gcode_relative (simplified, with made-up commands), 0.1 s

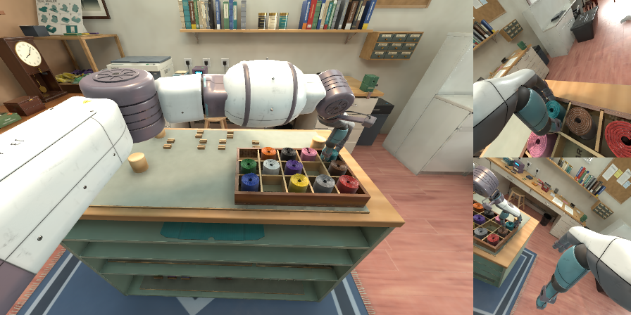R 511 -557 336, 0 0 -100, 100 0 0, 119, tips 21 -14 152, 30 130 154, 6 130 155. L 778 -287 77, 2 -2 -100, -73 68 -3, 47, tips 22 -22 153, 30 -90 155, 5 -90 154. Base. Head 4 38. Camera 261 6 431, 79 6 -61, 7 -100 0

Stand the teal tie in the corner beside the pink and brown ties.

T2 G91 G1 X0.0 Y0.0 Z0.5 A0.0 B0.0 C0.0 S45.8
T2 M100 (thumb) 0.0 2.1 0.8
T2 M100 (index) 0.0 -2.0 0.5
T2 M100 (middle) -0.1 -1.5 0.6
